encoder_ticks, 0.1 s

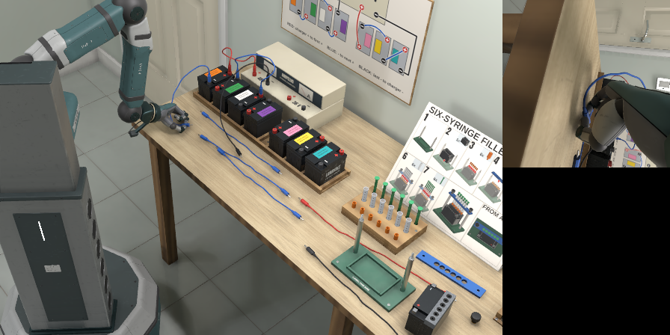R joints 58 64 128 -75 -63, 288 -414 783, -15 -77 -62, 97 -23 4, 1, tips 17 35 106, 19 57 108, 7 45 63. Torso joints 677. Base. Camera -1459 -512 2226, 73 -5 -68, -5 -100 2
2713,2780,3510,1197,1334,1,17,35,106,19,57,108,7,45,63,677,0,0,2048

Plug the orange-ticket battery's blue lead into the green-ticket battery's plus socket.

2717,2747,3532,1202,1381,0,20,52,96,22,41,98,7,45,64,677,0,0,2048
